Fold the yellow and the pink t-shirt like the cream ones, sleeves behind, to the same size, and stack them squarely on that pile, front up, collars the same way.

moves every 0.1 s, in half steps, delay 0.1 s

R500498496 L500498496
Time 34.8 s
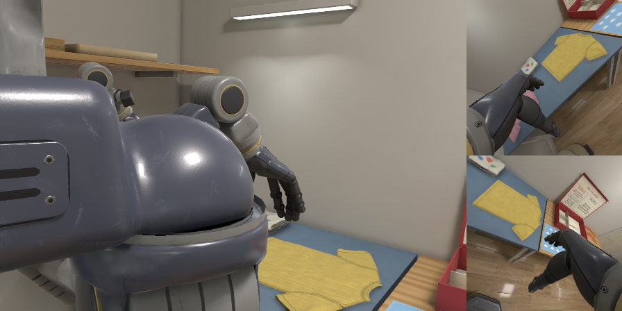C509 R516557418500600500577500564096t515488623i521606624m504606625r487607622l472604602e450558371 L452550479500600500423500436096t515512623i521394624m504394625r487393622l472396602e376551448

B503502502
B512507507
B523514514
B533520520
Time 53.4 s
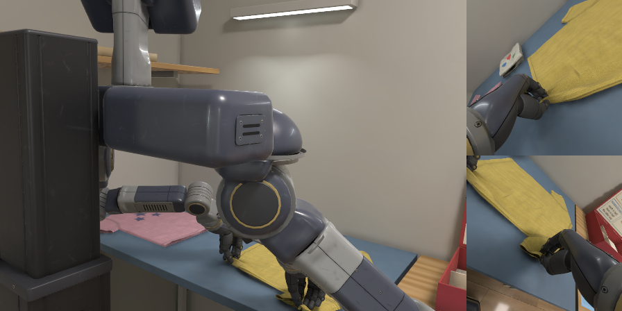C509 R544621462503600504561495579000t514547620i519559625m504556624r488554622l473556610e569585373 L504621517503600504440505420000t518453621i521439626m504443624r488445622l472443609e408579507

Ri501480492l500499500 Li498521492r500501500l500501500
Lm501507497r500501500
hold
Lt501475486m501507497r500501500l500501500
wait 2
R500500498 L500506498i496521491m500508497
R500494498496498500500 L500504498498502504500
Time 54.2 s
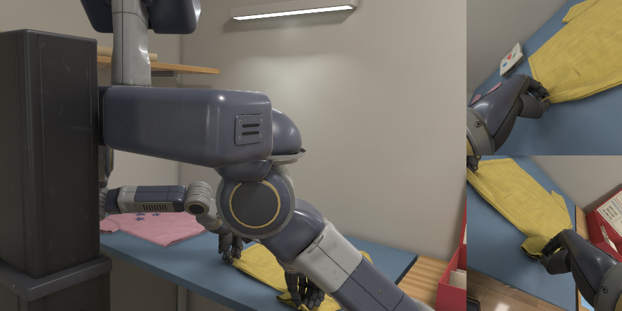C509 R544621462503600504561496579000t514547621i518559625m504556624r488553622l473555610e569585374 L504621517504600504440505420000t519453621i523440626m504444624r488447622l472445609e408579507

R502482500496498502500m500492497 L500500500494500508500
R502470504496500504500i502479491 L500496502492500508500i501522491r500501500
R504464508494500504500t505524486 L500494504492500508500
R508460510494500504500m501492496r500499500l500499500 L500490504490500508500t503475486
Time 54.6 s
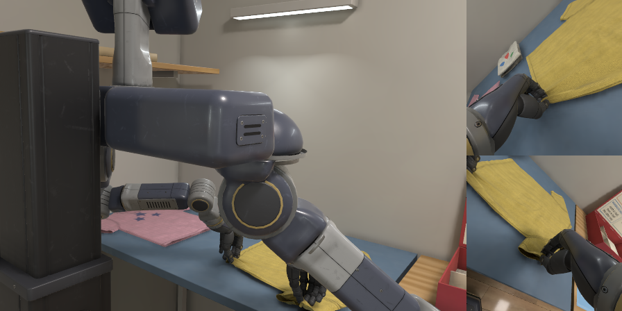C509 R544616462501600500560499580000t516548621i522559626m503555624r488553622l473555610e570584378 L504620517499600499439499421000t517453621i520439626m504445625r488447622l472445609e411577509

R512460514494500504500t503524486 L502488504490500508500i499523491l500501500
R514460518494500504500 L504486506490500508500t501475486
R516462520494500506500t502523487i494480492e518474538 L506488506490500506500t500475486m501505497
R518466524494500506500e518472536 L506490506490500506500m501506497r500501500l500501500
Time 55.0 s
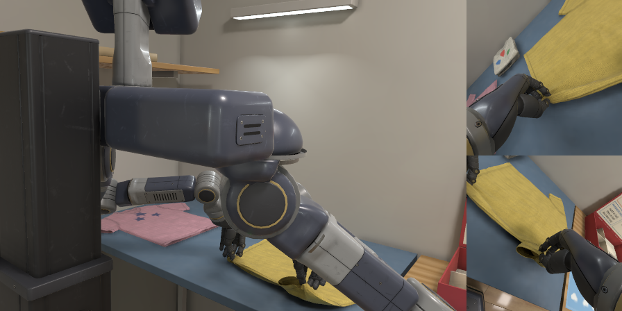C509 R547607466497600495560506580000t518550620i525558625m504555624r488552622l472554610e574580385 L505618518493599491440489421000t518449620i529444625m504447624r488448622l472446609e415575511

R522470528494500504500i496479491e514474536 L506490508490500508500i490517493
R524472530494500504500t503523487i500477490m501493497e512474534 L506490508490500508500
R524476532494500504500m501492497r500499500l500499500 L506490510492500508500i492518492
R524478532494500504500 L506490510492500508500i497522490
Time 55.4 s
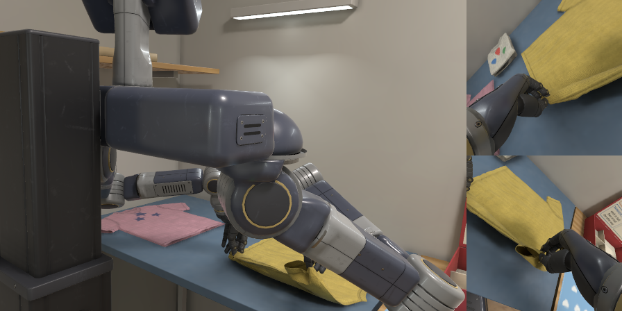C509 R552601472493599490560512579000t519552620i528558626m504552623r488552622l472554610e576574393 L506616520487598484441479422000t514447619i522441626m503445625r488449622l472447609e419571514

R526482534494500506500i490481492 L506494508490500508500
R528486534494500506500 L508494510490500506500
R528490534496500504500 L508496510492500506500t507480488
R524496532496500504500r500499500l500499500 L506496508492500506500
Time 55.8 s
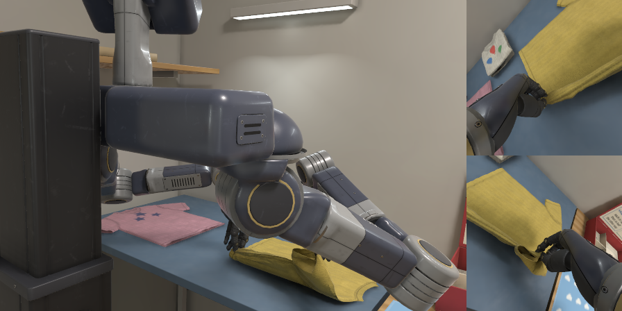C509 R558597480489598485559519579000t518554619i530555625m504552623r488551622l472553610e577570400 L508614522482595476442470424000t512447619i519440626m503443626r488449622l472447609e424569515

R520498524m501494497 L504496506494500506500
R512498516498500502500 L504498504496500504500
R506498508
R502500502
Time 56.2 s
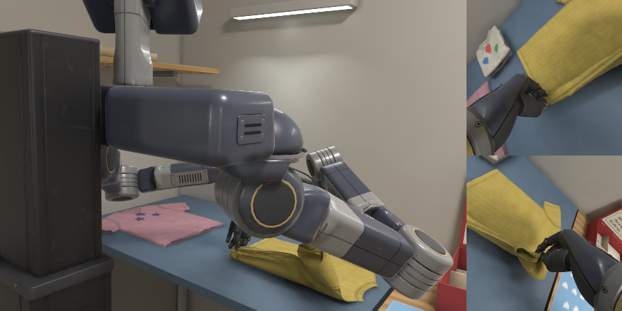C509 R562597485487598482558522578000t518554619i530555625m504553624r488550622l472552610e577568404 L509614523478593472443464426000t512447619i519440626m503443626r488449622l472447609e426568516

hold
hold
hold
hold
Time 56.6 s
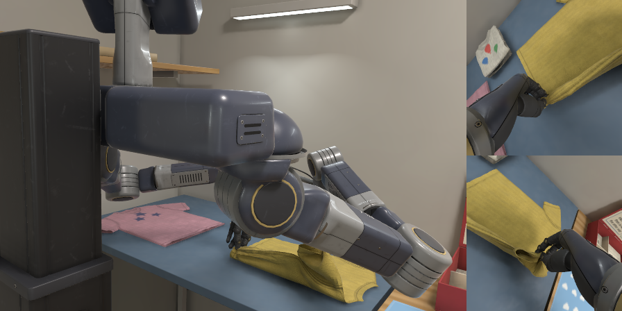C509 R562597486487598482558522578000t518554619i530555625m504553624r488550622l472552610e577568404 L509614523478594472443465426000t512447619i519440626m503443626r488449622l472447609e426568516

L498498498498500500500
hold
hold
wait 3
R504496504498502500500 L500496500
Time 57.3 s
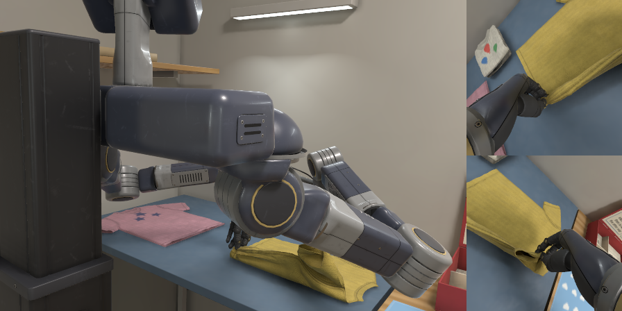C509 R562597486487598482558522578000t518554619i530555625m504553624r488550622l472552610e577568404 L509614523478593471443464426000t512447619i519440626m503443626r488449622l472447609e426568516

R510494512e502484516 L502494502496498502500
R514498520496502502500e502484518 L504496506494498504500
R518506524496500504500e498488522 L506498508494500506500
R522510528496500504500 L506500508492500506500
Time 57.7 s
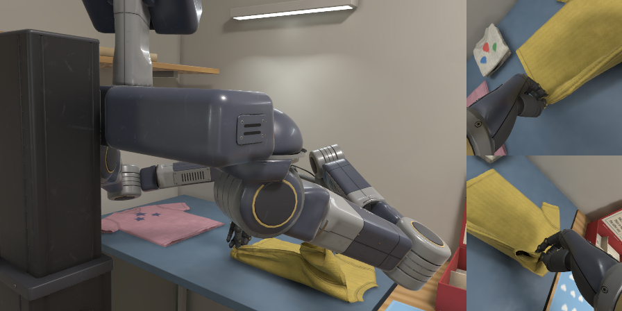C509 R565597489485597480559525577000t518554619i530555625m504553624r488550622l472552610e577565407 L509613524476592468445460427000t512447619i519440626m503443626r488449622l472447609e429567517

R522514528494500504500 L506500508492500506500
R522518528494500504500 L506502508490500508500
R520520526496500504500 L506504506490500508500
R518522524496500504500 L504504506492500506500e522488502
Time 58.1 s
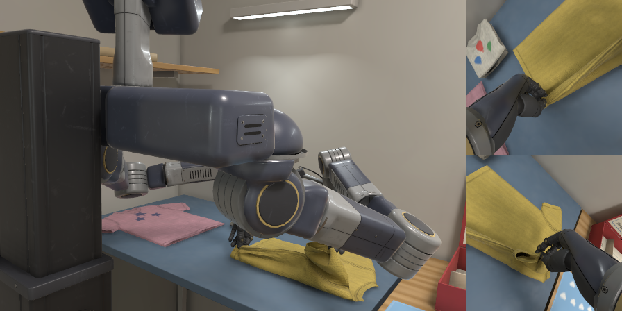C509 R570601496482595475558530575000t518554619i530555625m504553624r488550622l472552610e575564413 L511614526471588461447452430000t512447619i519440626m503443626r488449622l472447609e434565517

R518524522496500504500 L504504506492500506500
R514528518496500504500 L504506506492500506500
R512532516494500504500 L502508502492500506500
R510532514494500504500 L502508502492500508500
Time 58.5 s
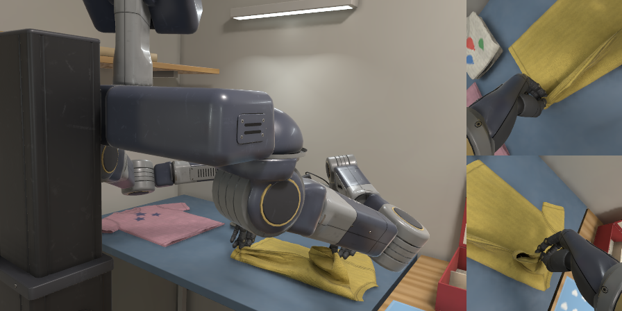C509 R573607500479593472557536574000t518554619i530555625m504553624r488550622l472552610e573564418 L512615527467584456450445433000t512447619i519440626m503443626r488449622l472447609e438564517

R508532512496500504500 L502508502490500508500
R508534506496500504500 L502508502492500506500
R504530502496500502500 L500508502494500506500
R500524500496500502500 L500506500494500504500
